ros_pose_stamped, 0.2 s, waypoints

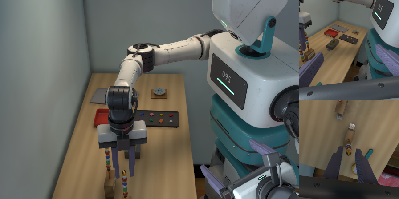R 498 68 1028, 0 0 -100, -98 18 0, 30. L 279 258 1180, -6 -95 -32, -96 -4 29, 128. Base. Camera 677 799 1780, -28 -79 -55, -94 34 -1
right_pose: {position: {x: 0.4980, y: 0.0679, z: 1.0284}, orientation: {x: 0.641, y: -0.768, z: 0.001, w: 0.001}}
right_gripper: {position: 0.0304}
left_pose: {position: {x: 0.2790, y: 0.2579, z: 1.1799}, orientation: {x: 0.641, y: -0.499, z: 0.331, w: 0.481}}
left_gripper: {position: 0.1280}
base: {forward: 0.0000, left: 0.0000, turn_left: 0.000}

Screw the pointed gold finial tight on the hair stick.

right_pose: {position: {x: 0.4977, y: 0.0670, z: 1.0454}, orientation: {x: 0.641, y: -0.767, z: 0.000, w: 0.001}}
right_gripper: {position: 0.0604}
left_pose: {position: {x: 0.2791, y: 0.2582, z: 1.1799}, orientation: {x: 0.641, y: -0.499, z: 0.331, w: 0.481}}
